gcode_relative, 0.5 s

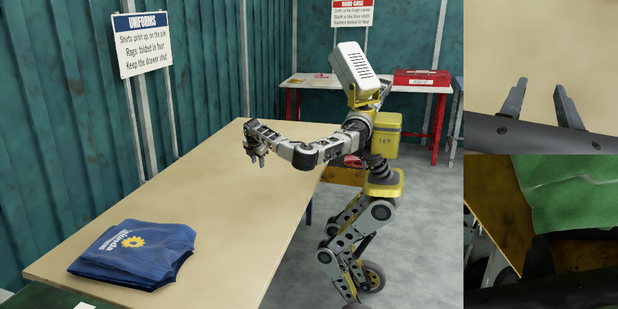R 30 -286 726, -19 42 -89, -8 -91 -42, 0. L 444 277 959, 5 -38 -92, -90 39 -21, 39. Base. Camera -108 1711 1620, 40 -84 -37, -91 -41 -5

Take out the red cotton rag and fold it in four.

T1 G91 G1 X14.5 Y-15.9 Z19.0 A0.0 B0.0 C0.0 S15.0
